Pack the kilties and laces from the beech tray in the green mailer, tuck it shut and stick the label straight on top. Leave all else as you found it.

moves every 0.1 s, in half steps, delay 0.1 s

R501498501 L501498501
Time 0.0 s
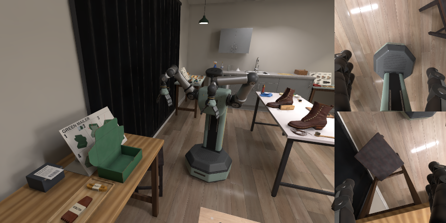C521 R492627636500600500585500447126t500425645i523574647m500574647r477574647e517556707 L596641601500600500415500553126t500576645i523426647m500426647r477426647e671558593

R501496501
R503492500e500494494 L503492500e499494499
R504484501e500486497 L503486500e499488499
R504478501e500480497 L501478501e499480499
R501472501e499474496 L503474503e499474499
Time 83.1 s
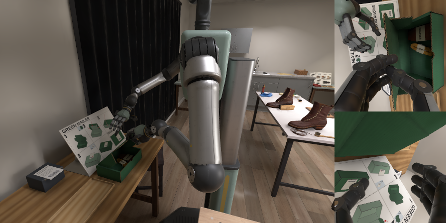C521 R422626482473563427515428433075t500453645i523546646m500546646r477546647e503548575 L456618453432553551542585468000t500501642i523504643m500491647r477495647e532582343

R456554436508486472500 Lr500511495
R475562445509488473500 Lt500488494
R485564452512490473500 Lt500488493i500502499m500513494r500512494
R498562468512492476500 Lt500487492
R504554482510494481500 Lt500486492i500502499m500515494r500513494
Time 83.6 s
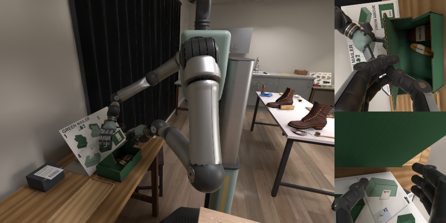C521 R414642467500572430504430428075t500453645i523546646m500546646r477546647e477553547 L456618453432553551542585468000t500501642i523506642m500491648r477495647e533582343

R507534493507498490500 Lt500485491m500516493
Li500502499r500514493
Lt500484490m500516493
Li500502499r500515493
Lt500483489m500517492
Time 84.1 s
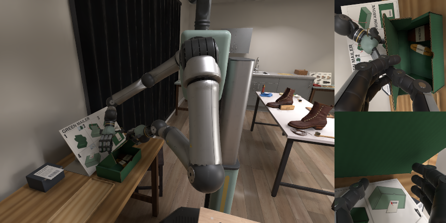C521 R415649466506574433501433426075t500453645i523546646m500546646r477546647e471553535 L456618453432553551542585468000t500500642i523508641m500490648r477495647e533582343

R501498499 Lt500482488i500502499m500518491r500516492
Lt500481488m500519491
R503498497 Lt500481487
Lt500480486i500501499m500520490r500517491
Li500502499
Lt500479486r500518491
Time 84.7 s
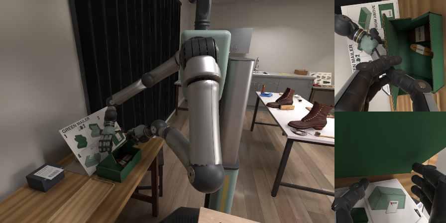C521 R415649465506574433501433426075t500453645i523546646m500546646r477546647e471553535 L456618453432553551542585468000t500500641i523511639m500490648r477495647e533582343

hold
R501498499500502497500
R500502497501508490500 Lm500521490
R501504496501512484500 L501506501501498501500
R501506496501512484500 L499516501503494503500
R501504496501510487500 L499522501504494504500
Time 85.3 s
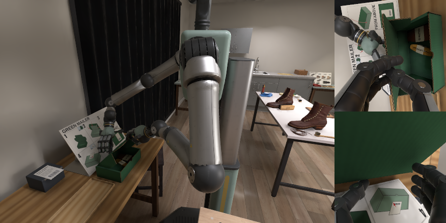C521 R414649465507574433491434426075t500452645i523546646m500546646r477546647e470554532 L456619453431552551541585468000t500500641i523511639m500490648r477495647e533582344

R507502496 L497526500504496504500
R510502496500502494500 L494528500504498504500r500519490
R511504497500502494500 L493530502504500507500r500519491
R514504497 L493536502506500508500
R517502494500500497500t500501501 L497540500509500508500
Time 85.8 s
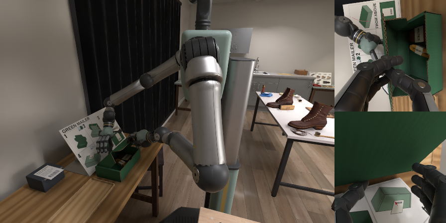C521 R413649464508575434486435425076t500452645i523546646m500546646r477546647e469553529 L457624453427546551536589472000t500499641i523511639m500491648r477495647e536583345

R515502495499498501500t500501501 L500542500507500507500
R517502497497496503500 L500544500
R517502497499494507500 L496550501
R518502495499494510500t500501500 L492554503
R517504497499494513500 L487554504t500477483
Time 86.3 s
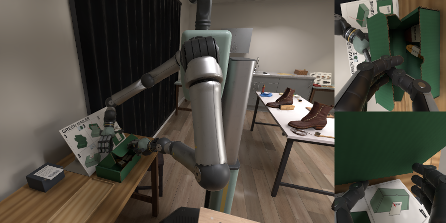C521 R415649464506575434493435425076t500452645i523546646m500546646r477546647e470554533 L457635452424540552532591475000t500498641i523511639m500489649r477499645e537584347

R513502498500494514500t500501500 L486546506501502496500t500499500i500490505m500513495r500496503
R511500497499496510500 L489532503500500494500t500502502i500489506m500512496r500488507
R511500497499498504500 L492516500t500500501i500492504m500514495r500490505
Lt500508504i500491504m500508498r500491504
hold
